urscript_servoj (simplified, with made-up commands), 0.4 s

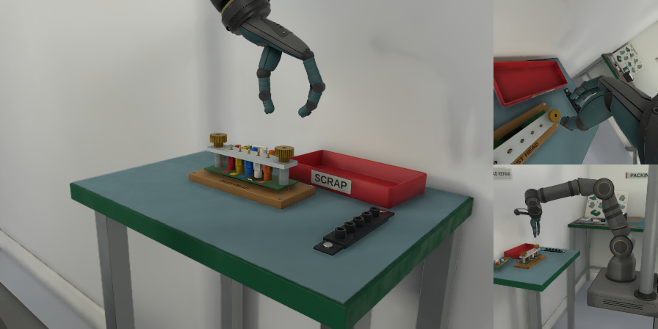R joints 1 15 21 90 -43 81 100, 493 17 127, 0 0 -100, 30 -95 0, 36, tips 13 15 104, 20 64 105, 5 64 105. Torso joints 386. Base. Camera 39 -319 206, 72 64 -27, 67 -74 0
servoj([0.0258, 0.2542, 0.3675, 1.5621, -0.7476, 1.4156, 1.7416])
rq_move(141)
set_thumb([0.013, 0.015, 0.104])
set_index([0.020, 0.064, 0.105])
set_middle([0.005, 0.064, 0.105])
set_torso([0.386])
set_base([0.000, 0.000, 0.0000])

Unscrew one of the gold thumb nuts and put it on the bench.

servoj([-0.0390, 0.4080, 0.3239, 1.4089, -0.7185, 1.6222, 2.0231])
rq_move(139)
set_thumb([0.012, 0.015, 0.104])
set_base([0.000, 0.000, -0.0001])
